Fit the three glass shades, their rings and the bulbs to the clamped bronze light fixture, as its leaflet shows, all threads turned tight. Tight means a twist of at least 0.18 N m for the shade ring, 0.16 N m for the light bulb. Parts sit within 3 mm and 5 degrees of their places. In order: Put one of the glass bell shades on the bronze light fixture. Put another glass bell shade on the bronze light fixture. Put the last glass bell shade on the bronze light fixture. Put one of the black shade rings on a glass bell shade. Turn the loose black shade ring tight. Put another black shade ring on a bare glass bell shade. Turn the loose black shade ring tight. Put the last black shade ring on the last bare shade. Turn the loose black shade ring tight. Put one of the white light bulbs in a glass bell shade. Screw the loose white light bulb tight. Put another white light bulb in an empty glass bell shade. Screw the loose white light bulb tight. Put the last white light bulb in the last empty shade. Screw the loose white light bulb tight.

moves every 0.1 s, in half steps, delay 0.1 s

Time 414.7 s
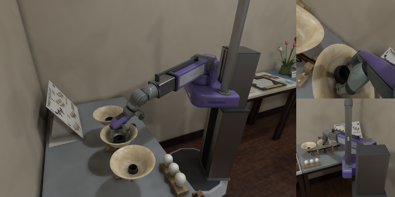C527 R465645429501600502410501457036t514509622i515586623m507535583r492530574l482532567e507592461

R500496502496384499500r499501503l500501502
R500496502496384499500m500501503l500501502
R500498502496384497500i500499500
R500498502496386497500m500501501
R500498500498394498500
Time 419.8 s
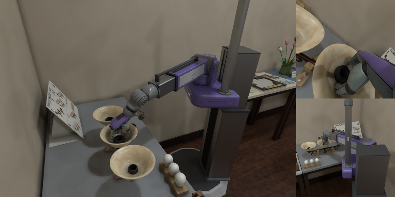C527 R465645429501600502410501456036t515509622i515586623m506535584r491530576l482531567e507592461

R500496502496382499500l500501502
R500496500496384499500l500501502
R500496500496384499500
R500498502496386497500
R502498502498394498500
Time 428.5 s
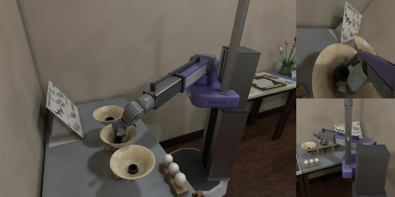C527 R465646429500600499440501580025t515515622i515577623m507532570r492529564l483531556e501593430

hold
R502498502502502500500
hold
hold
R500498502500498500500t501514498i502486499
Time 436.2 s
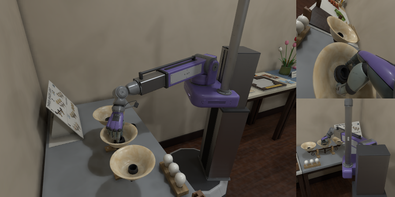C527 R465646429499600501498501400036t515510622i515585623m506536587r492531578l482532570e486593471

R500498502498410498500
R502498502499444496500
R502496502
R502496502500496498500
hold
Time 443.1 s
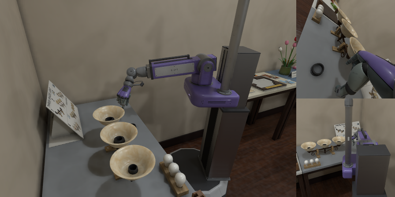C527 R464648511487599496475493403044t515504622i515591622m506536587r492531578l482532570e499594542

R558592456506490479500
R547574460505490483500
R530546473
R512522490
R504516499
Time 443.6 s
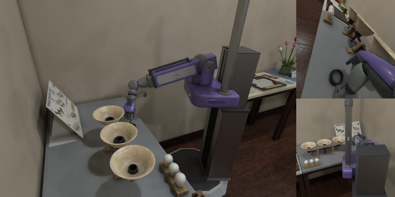C527 R475667502500600500481500402044t515504622i515591622m506536587r492531578l482532570e500609533

R502512500
R500506502
R502502502
hold
hold
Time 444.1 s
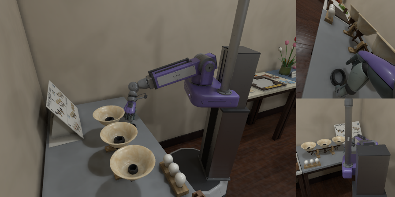C527 R475669502500600500481500402044t515504622i515591622m506536587r492531578l482532570e501611533

hold
R498514502500498500500t500503500i500497500
R498528502t500506500i499493501
R497532504500498500500t500510500i499490501
R500526502t500510500i500490501
R500520502i500492500
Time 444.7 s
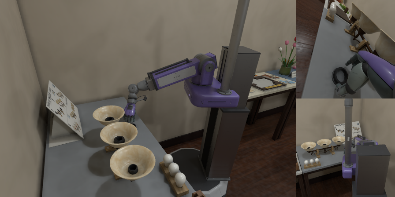C527 R475674502500600500482500402036t515509622i515585623m506536587r492531578l482532570e500615533

R500512502t500505500i500492500
R500506502t500497500i500502500
Rt501502499i501495500m500499497r500499497l501500498
Rt501510498i502488499m500498496r500499496l501499496
Rt501513498i502484499m500498496r500499496l502499496
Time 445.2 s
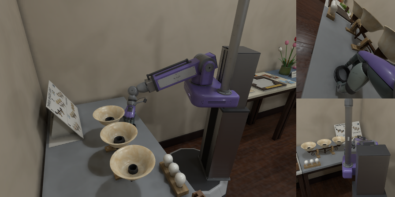C527 R475677502500600500482500402029t515513622i515579623m506536586r492531578l482532570e499618533

Rt500516497i501481497m501498496r500499496l502499496
Rt501519496i501480497m501498496r500499496l502500496
Ri501480497m500499496r500499496l501499496
Rt501520496m500499496r500499496l501499496
Rt501519496m500499496r500499496l500499496
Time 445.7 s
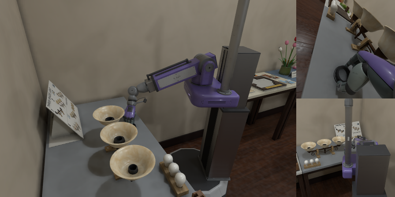C527 R475677502500600500482500402024t515515622i515576623m507533580r492529572l484531563e499618533

Rm500499496r500499496
Rm500499496r500499496
Rm500500496r500499496l500501499
hold
hold
R500500500m500501498r500501498l501501499
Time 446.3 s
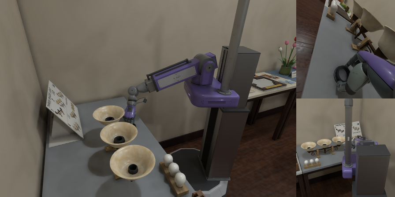C527 R475677502500600500482500402024t515515622i515576623m507532572r492528566l483531557e499618533

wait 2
Rm500500499r500501498
hold
R502488502
R502468502
R500442502
R498418502
R494400501500502500500
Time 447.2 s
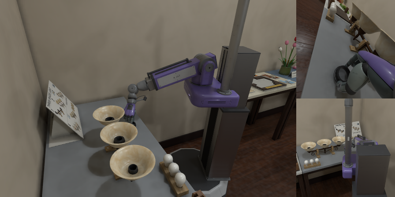C527 R475671502500600500482500402024t515515622i515576623m507532570r493529564l484531556e500613533

R492388500
R484380499500504500500
R478382498498504500500
R469384494498504500500
R460388486498504500500
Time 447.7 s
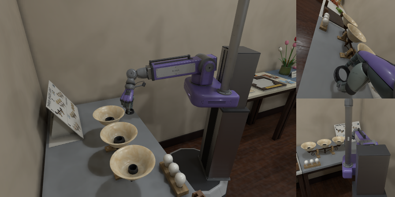C527 R471644502500600500480500402024t515515622i515576623m507532570r493529564l484531556e498591533

R451404472
R444422456500500498500
R446448434500494500500
R453470411500490500500
R468490394498486500500
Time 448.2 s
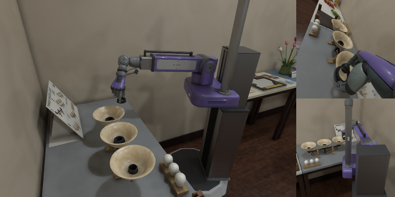C527 R459622493500600501479501402024t515515622i515576623m507532570r493529564l484531556e486574525

R484500387498484500500
R499506384498480502500
R509508382498478502500
R517510383498476502500
R525508387498476502500
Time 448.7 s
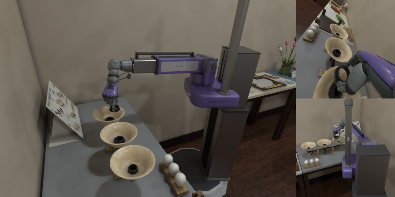C527 R455622464500600501495501400024t515515622i515576623m507532570r493529564l484531556e476573501

R531508386498474500500
R535506387498474500500
R539506387498472500500
R541504388498472500500
R544504391498472500500
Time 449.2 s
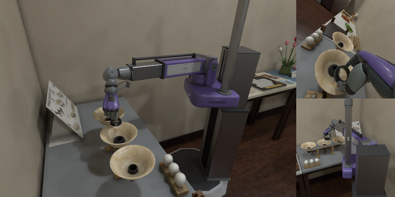C527 R462625435500600501517501401024t515515622i515576623m507532570r493529564l484531556e476575475

R546504391498470500500
R550506394498470502500
R550506394498472500500
R554510395498474500500t500519496i503480497r499500498
R553514396498476500500
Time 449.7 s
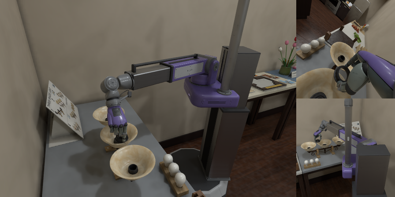C527 R474627407500600501541500409024t515515622i515576623m507532570r493529564l484531556e478577447

R551520406498478500500
R544528421498482500500
R533530445498488500500
R520528469
R511524488
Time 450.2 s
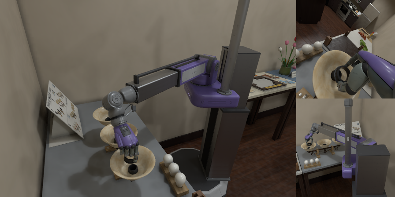C527 R485633385500600500557500418024t514515622i516576623m507532570r492529564l483531556e483582425

R505524497
R502520500
Rt503519496l500500501
R500502502
hold
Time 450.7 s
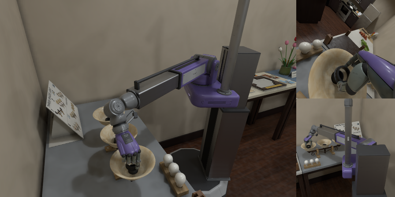C527 R486639383500600500557500418024t514515622i516576623m507532570r492529564l483531556e484587423

hold
R502498502
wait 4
R501496504
hold
hold
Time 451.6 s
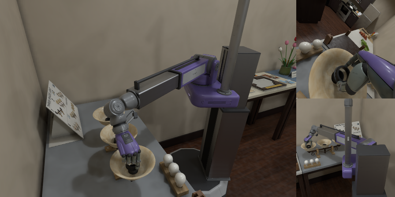C527 R486639383500600500557500418024t515515622i516576623m507532570r492529564l483531556e484587423

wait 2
R500502500
R500508500
R502510500
R502510502t503519496i501481497
R502508502
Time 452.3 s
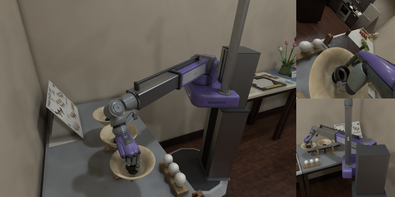C527 R486640383500600500557500418024t515515622i516576623m507532570r492529564l483531556e484589423

R500510502
R502510502
R502510502
R502508502
R500506502
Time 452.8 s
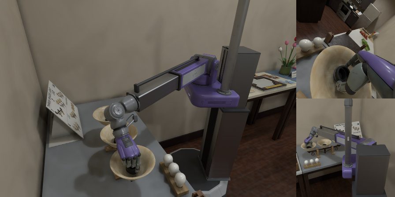C527 R486643383500600500557500418024t516515622i515576623m507532570r492529564l483531556e484591423

R502504502
R502502502
hold
hold
R500502500500516500500t500519496
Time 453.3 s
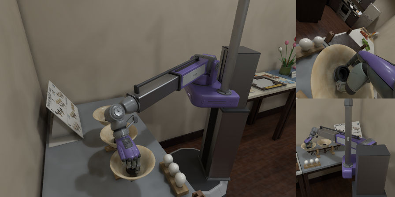C527 R486644383500600500557500418024t517515622i515576623m507532570r492529564l483531556e484592423

R500502500500534500500
R500500502500558500500
R500500502500578500500
R500502502500596502500
R500500502500604502500
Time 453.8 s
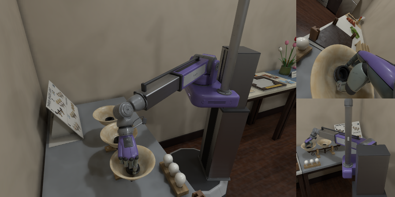C527 R486644383501600501516501401024t516515622i515577623m507532570r492529564l483531556e492592428

R500500502498608502500
R500500502498612502500
R499500504500610502500
R499500504500610502500
R499500504501608504500t501518496i503479497
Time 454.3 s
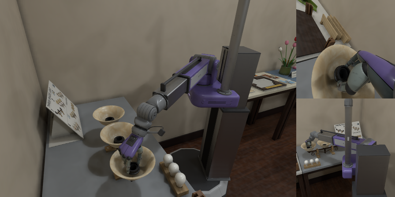C527 R486645383502600500430501428024t515516622i515577623m507532570r492529564l483531556e514592428

R499498504501610504500
R500498502502610502500
R500498502502610502500
R499498504502612500500
R501498504502610500500
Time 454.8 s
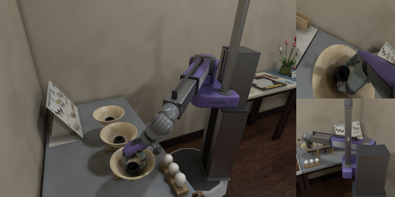C527 R486645383500600499401501514024t515516622i516577623m507532570r492529564l483531556e525592409

R502498502502602500500
R502498502502588500500
R502498502502556500500
hold
hold
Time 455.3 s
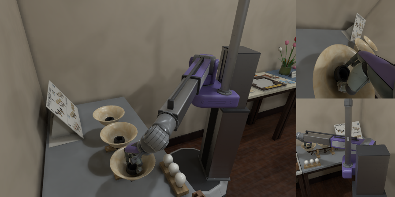C527 R486645384499600500433500574024t515516622i516577623m507532570r492529564l483531556e519592389

hold
R502498502500498500500t501509499i500489499r500500499
R502498502500494500500t499500500i499500500r500499500l501500500
R500498502500486500500t500499500i500501500r500500499l500500499
R500498502500474500500r500500499l499500500
R500498502500448500500t500499500i501500500r500501500l500500501
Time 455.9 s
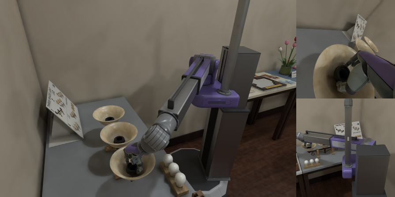C527 R486645384500600500428500570026t515514622i516579623m507532570r492528564l483531556e519592390

R500498502500420500500t499499500i500501500l500500501
R502498502500398500500t499495500i500505500m500500501r500500501l501500501
R500498502498390500500t499494500i500507500m500501508r500500505l500501504
R500496502498386500500t500496500i500504500m500501511r500499506l500500506
R500496500498384502500t501500500i499501500m500502511r499502509l500500510
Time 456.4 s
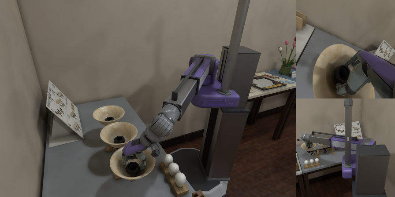C527 R486645383501600501400501501035t515509622i516585623m507533574r492529567l482532558e524592407

R502496502498384502500t500502500m499503508r499502508l500501507
R502496502496384499500t500502500m499503506r500501503l500500506
R500496502496384499500r500501503l500500504
R498496500496384499500r500501502l500500504
R498496500496382499500m500500501
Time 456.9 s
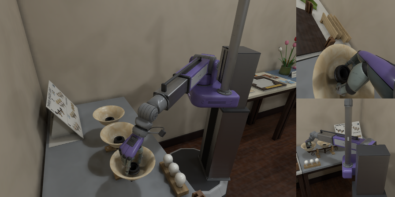C527 R486645383500600502445501416035t515510622i515585623m506536586r492530576l482531568e515592428

R500496500496382497500l500501502
R500496502496384497500
R500494502498386498500
R500494502498394498500
R502496500499410496500
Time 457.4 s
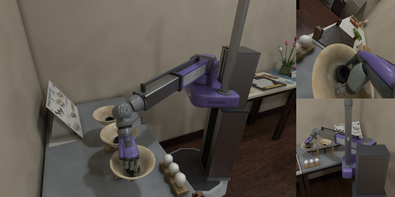C527 R486645383498600500540501409035t515510622i515585623m506536586r491531578l482532570e491592428

R500496502501444496500
R500496502
R502496502500496498500
hold
hold
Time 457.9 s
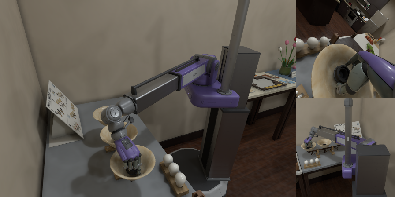C527 R486644383500600500568500427035t515510622i515585623m506536586r491531578l482532570e481592420

R500498502500502500500t501503500i500496500
R502498502500504500500t501506500i500493500
R502498502500506500500t500509500i500490500
R502498502500508500500t500509500i500494500
R500498502500514500500t500499500
R500498502500526500500t501506499i501489500m500499498r500499497l501500498
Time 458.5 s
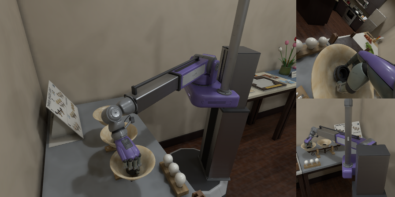C527 R486645383500600500565500424027t515515622i515579623m506536586r491531578l482532570e482592421

R500498500500554500500t501513497i501482498m500498496r500499496l501499496
R502498502500580500500t501516497i501480498m500498496r500499496l502499496
R502498502500600502500t501517497m500498496r500499496l502500496
R499498504500610502500m501498496r500499496l502500496
R499498504500612502500m501499496r500499496l501499496
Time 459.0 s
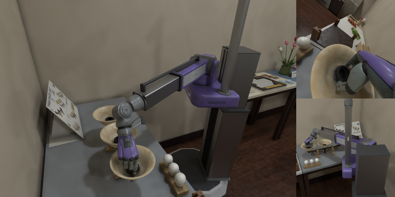C527 R486645383501600501519501402025t515515622i515577623m506534582r492530574l483531566e493592429

R500498502500614502500m500499496r500499496l501499496
R502498502500616502500m500499496r500499496l500499496
R502498502499616504500m500499496r500499496
R502500502501616504500m500499496r500499496l500500498
R502500502502616502500m500499496r500500496l500501498
